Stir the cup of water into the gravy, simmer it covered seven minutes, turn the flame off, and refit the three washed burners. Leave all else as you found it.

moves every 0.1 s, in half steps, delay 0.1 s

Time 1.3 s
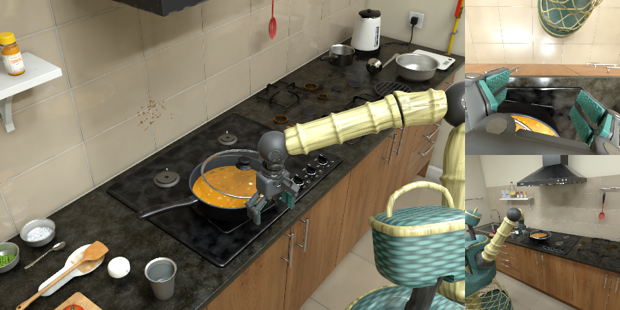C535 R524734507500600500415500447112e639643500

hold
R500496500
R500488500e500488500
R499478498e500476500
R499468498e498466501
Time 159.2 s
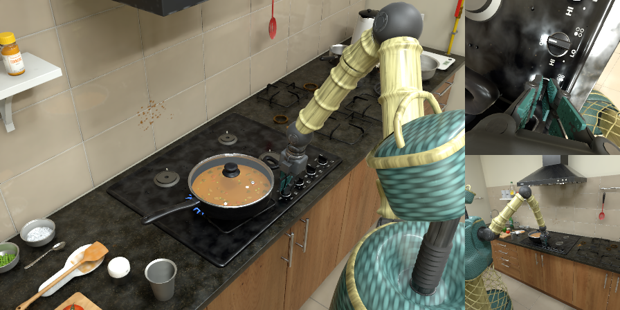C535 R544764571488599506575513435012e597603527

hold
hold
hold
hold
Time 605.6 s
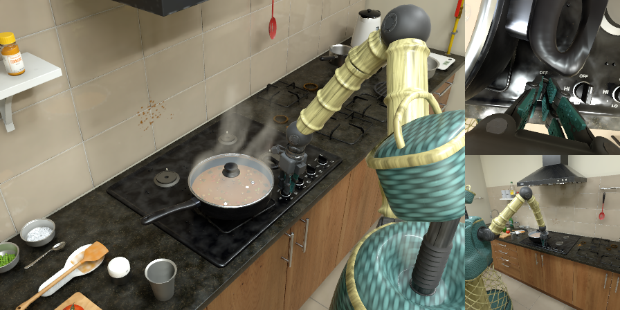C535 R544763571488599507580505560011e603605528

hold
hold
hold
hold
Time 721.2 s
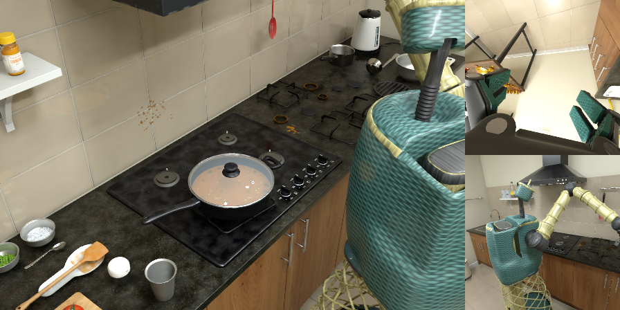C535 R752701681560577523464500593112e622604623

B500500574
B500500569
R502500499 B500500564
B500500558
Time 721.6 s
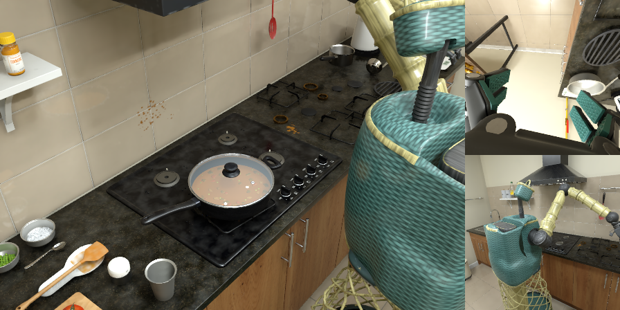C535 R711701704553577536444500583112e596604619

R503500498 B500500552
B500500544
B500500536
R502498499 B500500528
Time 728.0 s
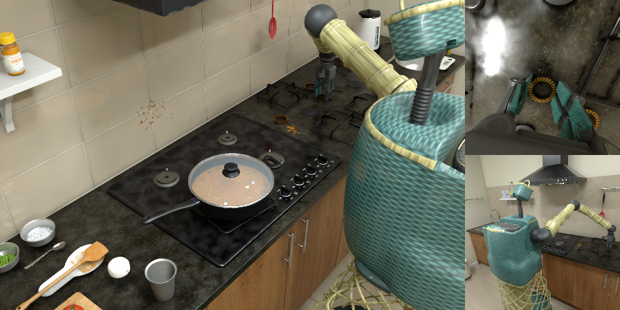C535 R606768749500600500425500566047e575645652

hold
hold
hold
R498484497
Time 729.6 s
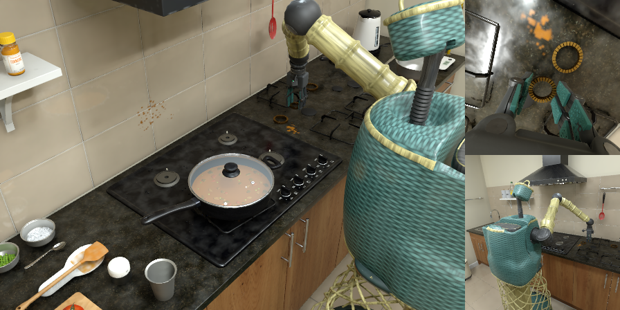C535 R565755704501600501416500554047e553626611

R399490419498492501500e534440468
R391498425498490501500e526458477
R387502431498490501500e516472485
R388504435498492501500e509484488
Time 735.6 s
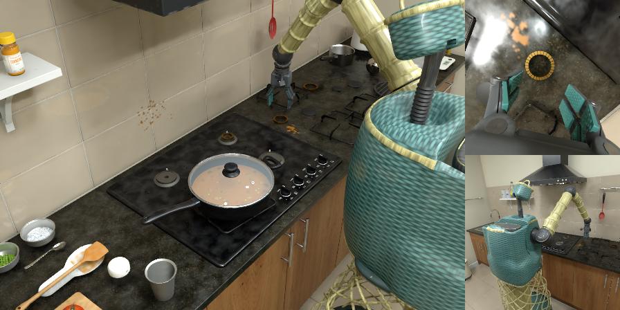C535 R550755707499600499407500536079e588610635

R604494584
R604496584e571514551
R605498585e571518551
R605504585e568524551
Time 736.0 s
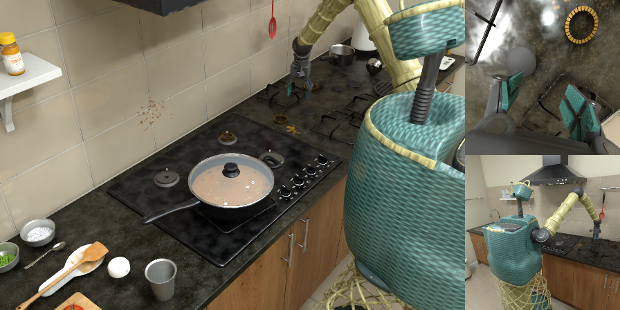C535 R575755728499600499407500536079e603612647

R604508584e565528551
R604512584e562536550
R604516584e562542550
R604520584e562548550
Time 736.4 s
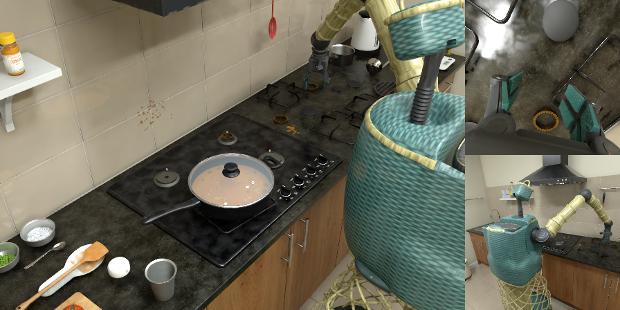C535 R598757747500600499407500536079e618618658

R600520582e561550549
R592520575e556550542
R581516564
R560510547
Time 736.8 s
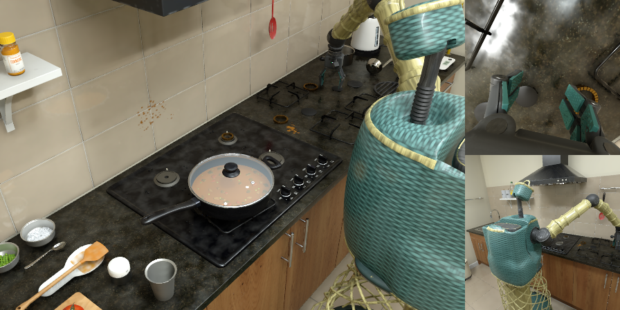C535 R619761764500600499407500536079e632629669

R538506529
R515502513
hold
hold
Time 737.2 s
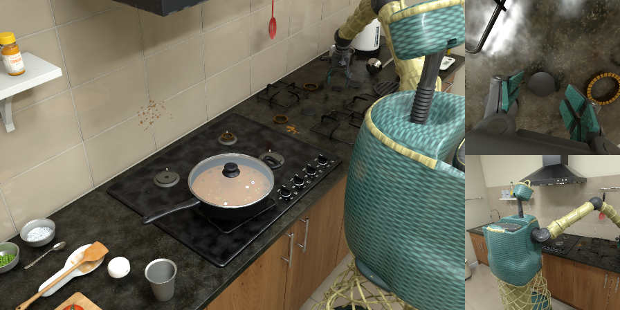C535 R627763770500600499407500536079e637635673

hold
hold
hold
hold
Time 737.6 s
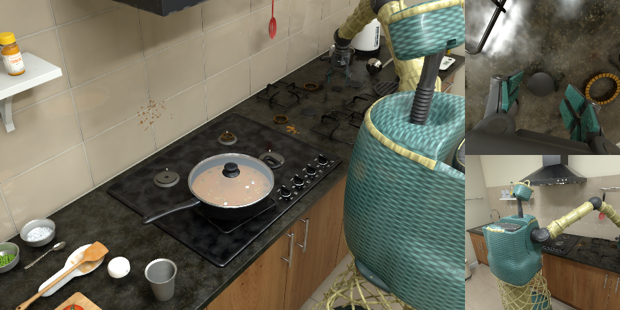C535 R626763769500600500407500536079e637634672

R502512499
R500522497
R501528494
R502524496
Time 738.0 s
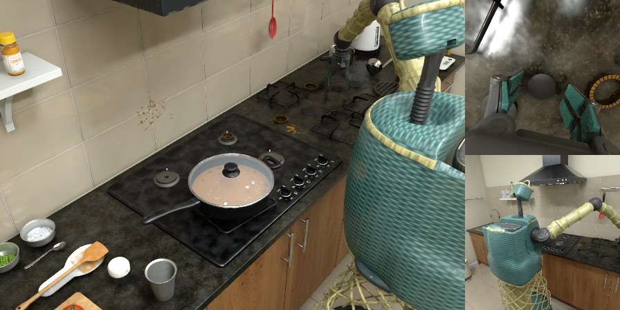C535 R627766769500600500407500536079e637636673

R502514499
R500504497
hold
R499496498500500500460
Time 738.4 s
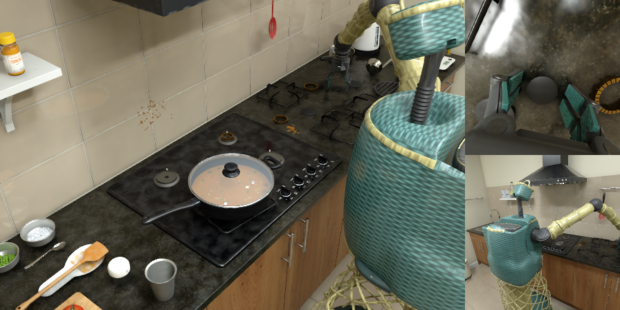C535 R627769769500600500407500536079e637638674

R499498498500500500460
R499500498500500500460
R500500497500500500460
R500500497500500500490
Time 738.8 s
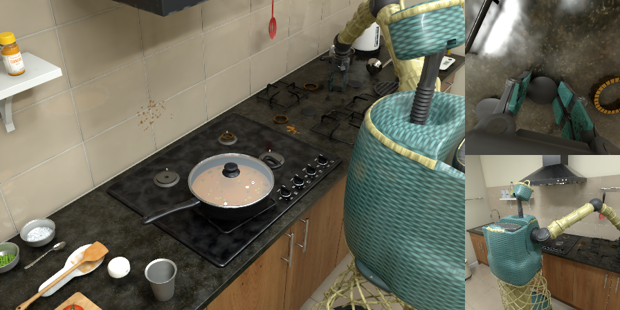C535 R627769769500600500407500536052e637638674

R502500499500500500490
R500500500500500500490
hold
hold
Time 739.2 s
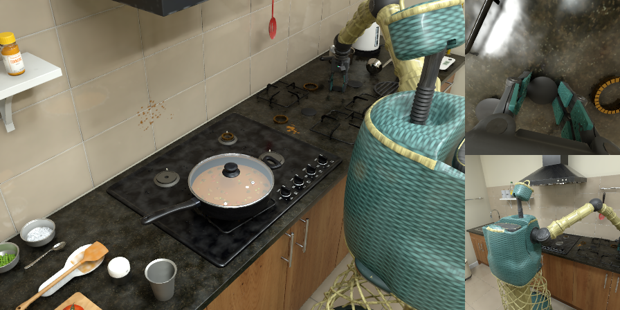C535 R627769769500600500407500536052e637638674

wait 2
R498482497
R491466489
R467464465
R443472438
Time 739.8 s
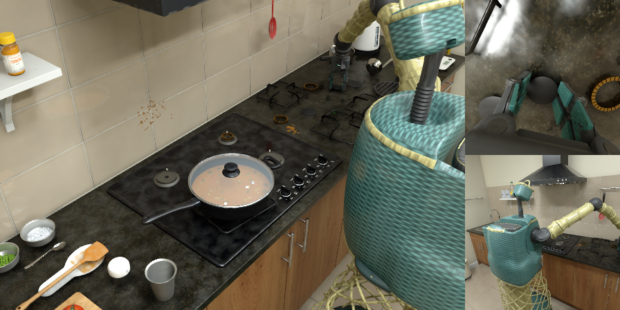C535 R626766768500600500407500536052e637635673

R423476418
R412478407
R408478402
R409480401
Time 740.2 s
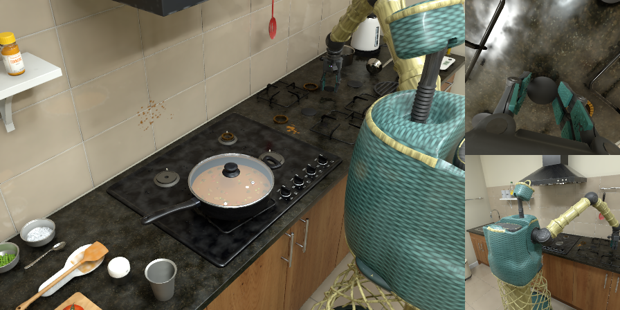C535 R612762753500600500407500536052e627623664

R412482404
R416488409e451460450
R417488410e451464450
R413484405e447464445
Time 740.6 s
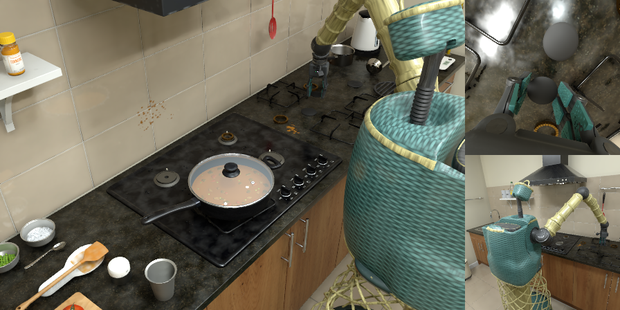C535 R595758734500600501407500536052e614612652

R409482403e443468443
R406484406e442474442
R404490413e440480443
R403496418e437488445
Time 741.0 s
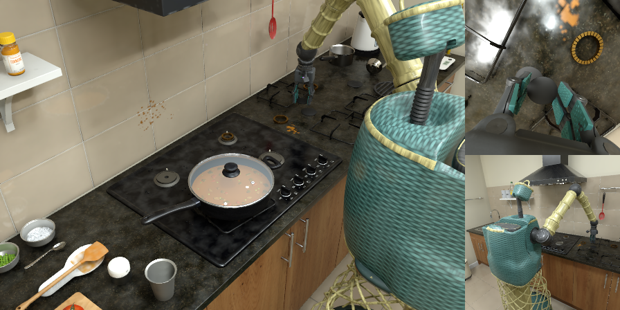C535 R576755714500600500407500536052e602605640

R397498423e435496449
R392500427e435502449
R390504431e433508451
R389506432e435512452
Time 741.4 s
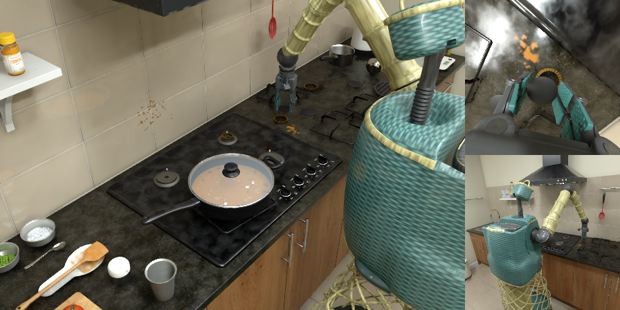C535 R551754695500600500407500536052e587604628

R389506432e436514451
R389506432e438518450
R390506434e441520450
R390504434e441522450
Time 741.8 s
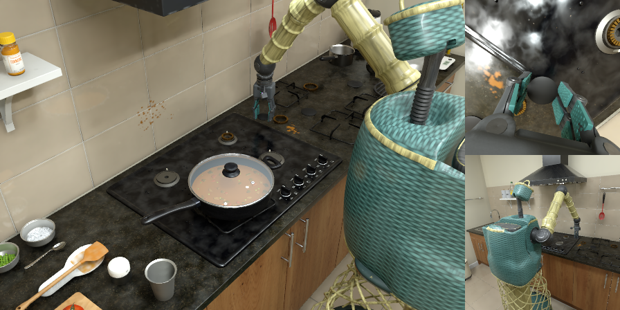C535 R527756681500600500407500536052e572608616

R390506434e442526449
R391506435e445528452
R404506443e454526457
R423506454
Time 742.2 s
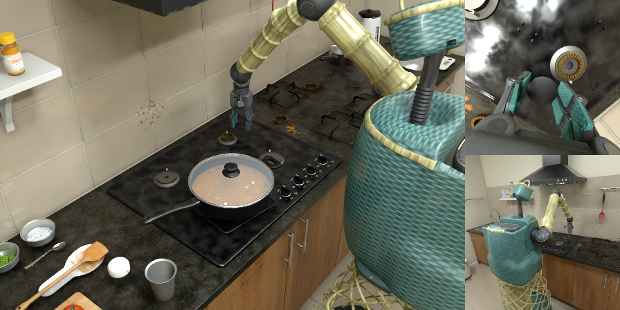C535 R503757667501600500407501536052e559613605

R451514470
R476518486
R492516496
hold
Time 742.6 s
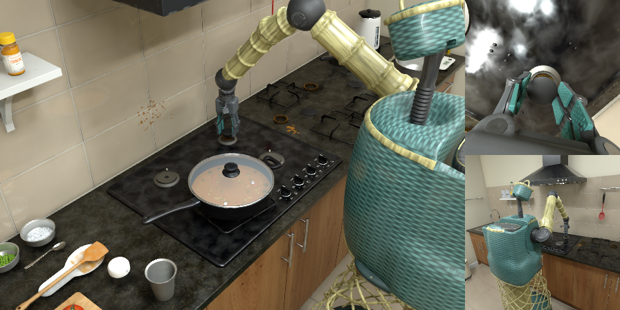C535 R492759660501600500407501536052e553618600

hold
hold
hold
hold
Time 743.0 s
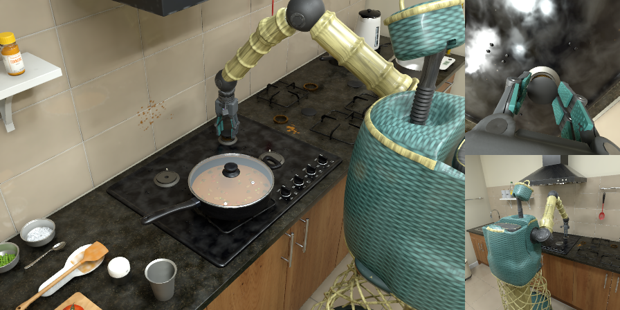C535 R491761660500600500407500536052e553618600

hold
R502506499
R503514500
R501516502
R500512500
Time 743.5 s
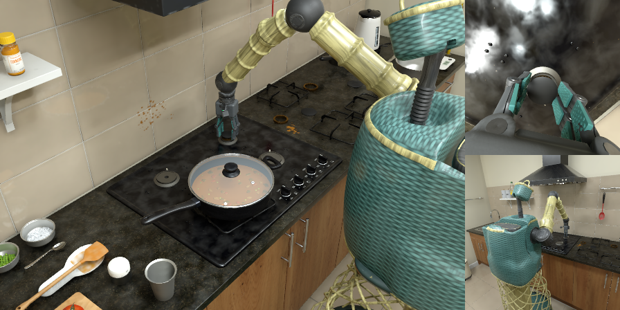C535 R492763660500600500407500536052e552619601

R500506500
hold
hold
hold
hold
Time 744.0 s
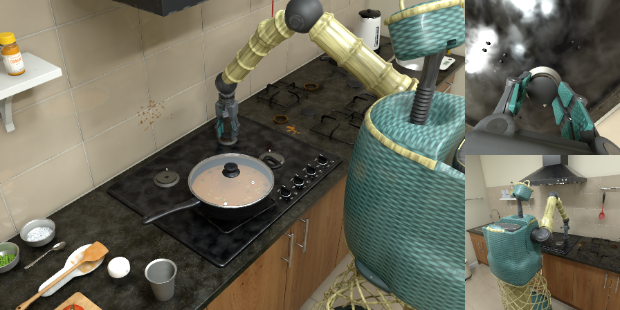C535 R491763660500600500407500536052e552620601

hold
hold
R502504499500500500515
hold
R500504500
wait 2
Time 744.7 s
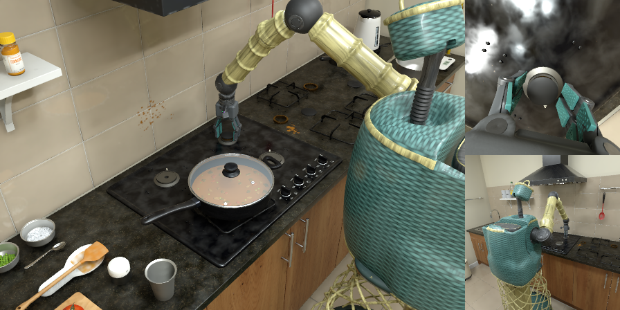C535 R492764660500600500407500536067e552620601

hold
R502482499
R508466504500500500540
R536464517500498500540
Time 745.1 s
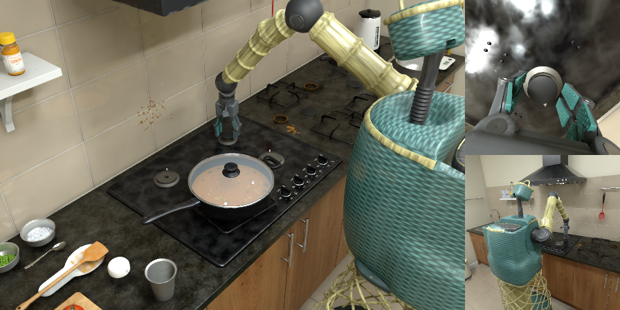C535 R492762660500600500407500536067e552620601

R568476535500496500540
R595488550500494500525
R608494560500492500500
R615496560500490500500
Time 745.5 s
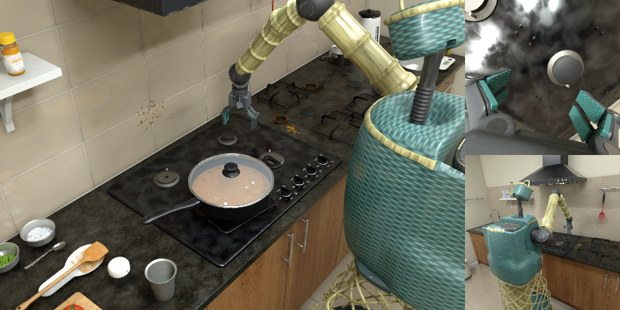C535 R508757668500600500405500533112e560612606

R614494558500490500500
R615494560499492498500
R614496561500492497500
R614496561502492499500
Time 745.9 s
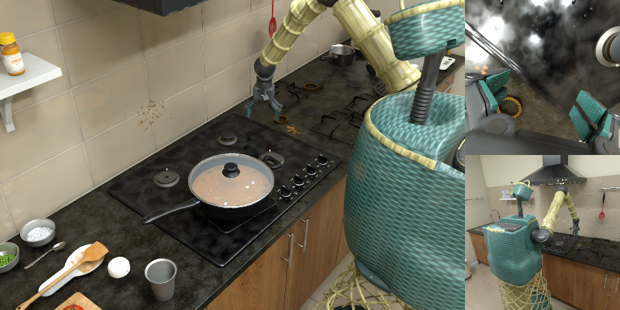C535 R532756681500600499403500526112e575606619

R614496558502492499500
R614494558500492500500
R616494557500492497500
R618496553500492497500
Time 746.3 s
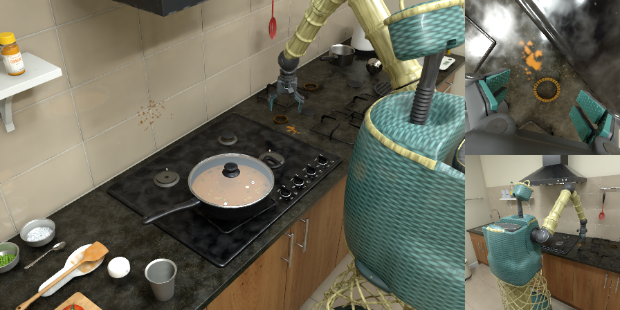C535 R557756694499600500402499520112e592603630

R620496546502492499500e588488541
R622494539500492500500
R626494534500492500500
R625496529500492497500
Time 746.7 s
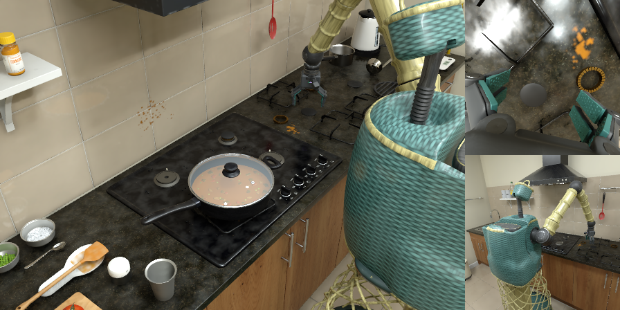C535 R584755704499600500401499513112e611600639

R623494528500492497500
R624494525502492499500
R628494524502492499500
R627494525500492497500
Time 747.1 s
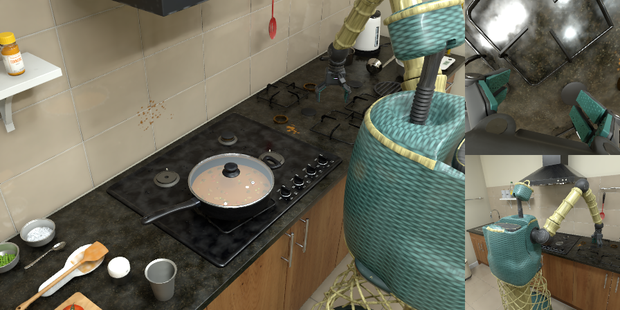C535 R611754709499600500400499507112e631598644

R625494527500492497500
R625494527502490499500
R624494525502492499500
R613494524500494497500
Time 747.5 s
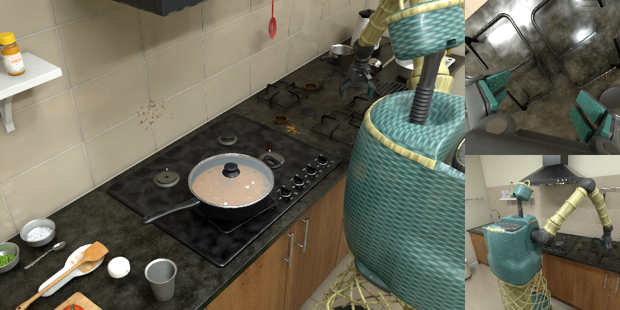C535 R638754715499600500400499500112e651598646

R594494520500494497500
R567496514e552508498
R545496508502496499500e534506498
R522496506
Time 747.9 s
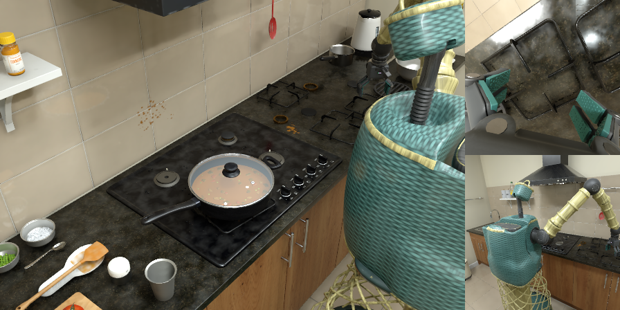C535 R655753719499600500400499496112e667600646

R504496502
hold
hold
hold
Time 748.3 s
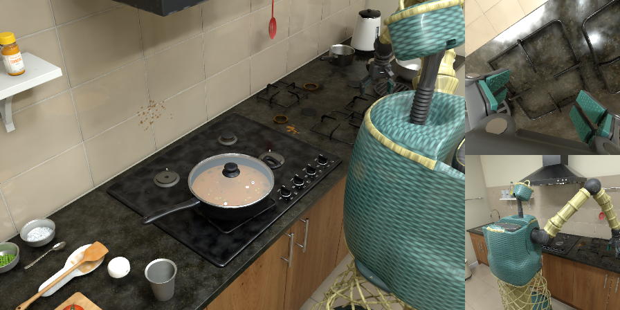C535 R658753719500600500400500495112e669600645

hold
hold
hold
hold
hold
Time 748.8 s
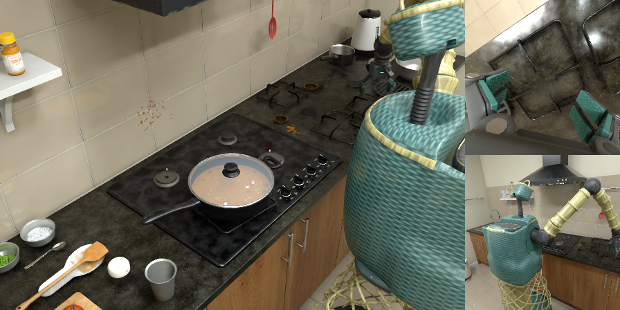C535 R658753719500600500400500495112e668600645

R499498498
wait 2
R499510498500500500472
R499522498
R499532498
R499534498
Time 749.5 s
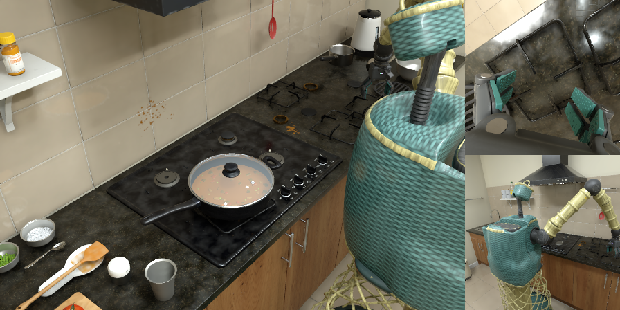C535 R658754719500600500400500495098e668602647

R499528498497498500500
R499520498
R500512497500500500500
hold
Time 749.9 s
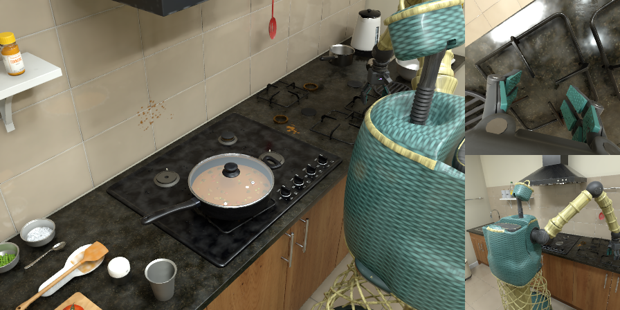C535 R658762719500600499400500494084e667605651

R500498500
R500498500500500500460
R499498498500500500460
R499498498500500500460
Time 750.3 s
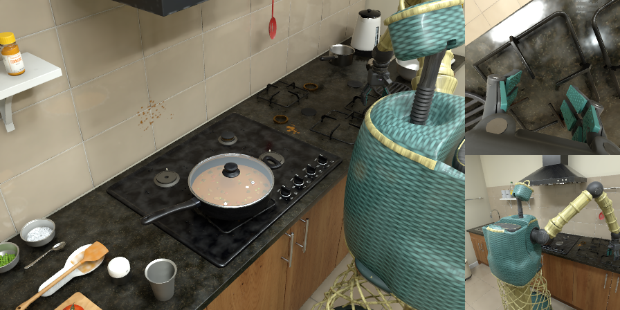C535 R658762719500600499400500495080e667606651

R499498498500500500460
R500498500502500499490
R500498500502500499490
R500498500500500500490
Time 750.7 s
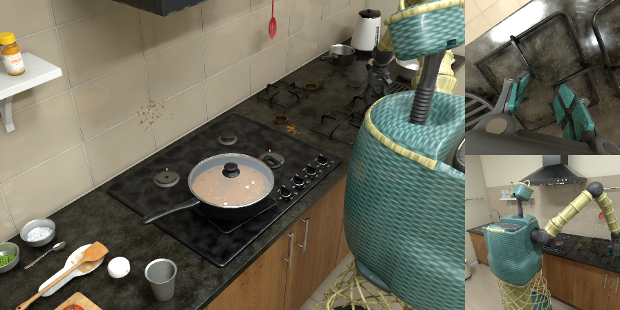C535 R658762719500600499400500494056e667606651

hold
hold
R499498498
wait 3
R499482498
